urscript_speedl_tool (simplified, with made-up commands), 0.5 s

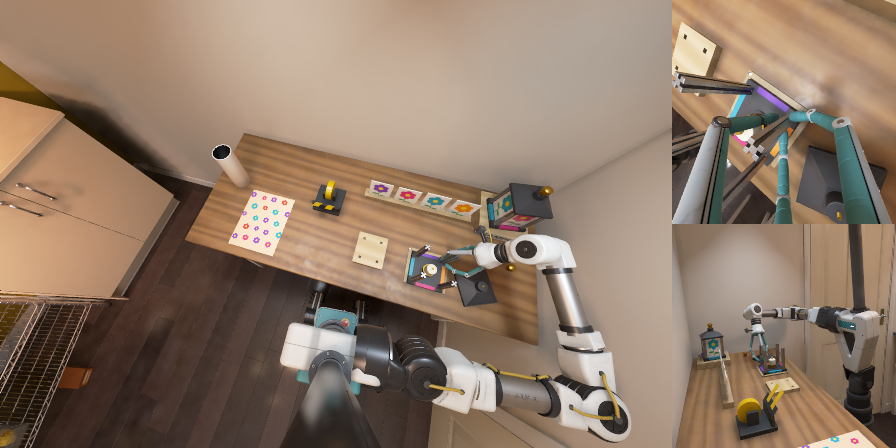R 411 841 178, -35 93 10, 90 37 -24, 21, tips 0 -16 199, 15 8 200, -16 8 200. Base. Camera 1747, -1 93 36, 100 1 0

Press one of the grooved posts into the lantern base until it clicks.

speedl(in_tool([0.001, -0.004, -0.014, -0.05, -0.01, 0.00]), a=5)
rq_move(208)
set_thumb([0.000, -0.006, 0.000])
set_index([0.002, 0.002, 0.000])
set_middle([-0.003, 0.004, 0.000])
set_base([0.000, 0.000, 0.000])
